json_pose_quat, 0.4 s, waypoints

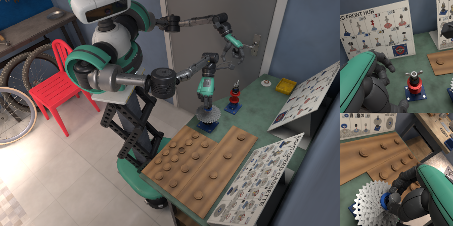R 449 -3 169, 1 -3 -100, 0 -100 3, 16, tips 15 30 124, 24 60 124, 6 64 125, -10 43 56, -22 42 51. L 526 215 271, -8 -42 -90, -98 19 -1, 40, tips 15 -9 117, 15 -85 118, 6 -43 75, -9 -40 66, -21 -39 60. Base. Camera 567 -792 995, -26 62 -74, 95 28 -10
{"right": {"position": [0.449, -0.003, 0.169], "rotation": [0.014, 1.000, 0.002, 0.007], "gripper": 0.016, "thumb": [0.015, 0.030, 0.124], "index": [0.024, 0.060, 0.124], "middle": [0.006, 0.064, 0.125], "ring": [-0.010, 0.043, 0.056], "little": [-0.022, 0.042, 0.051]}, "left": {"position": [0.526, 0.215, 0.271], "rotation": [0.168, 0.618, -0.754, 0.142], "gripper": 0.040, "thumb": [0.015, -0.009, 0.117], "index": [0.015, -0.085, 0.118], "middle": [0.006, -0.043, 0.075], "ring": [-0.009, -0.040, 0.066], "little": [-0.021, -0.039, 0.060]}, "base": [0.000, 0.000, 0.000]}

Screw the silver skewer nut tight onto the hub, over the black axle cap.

{"right": {"position": [0.449, -0.004, 0.169], "rotation": [0.014, 0.974, 0.228, 0.007], "gripper": 0.024, "thumb": [0.015, 0.026, 0.124], "index": [0.023, 0.066, 0.125], "middle": [0.006, 0.068, 0.125], "ring": [-0.010, 0.043, 0.057], "little": [-0.021, 0.042, 0.051]}, "left": {"position": [0.525, 0.214, 0.271], "thumb": [0.016, -0.009, 0.117], "index": [0.015, -0.084, 0.118], "ring": [-0.009, -0.040, 0.065]}}
